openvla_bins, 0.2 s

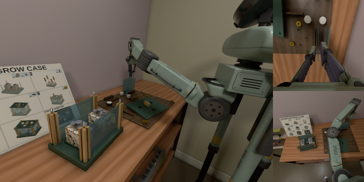R -39 -128 1024, -11 93 34, -84 -27 47, 13. Base. Camera 395, 11 -93 -34

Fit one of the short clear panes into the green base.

127 141 132 128 128 128 28 128 128 128
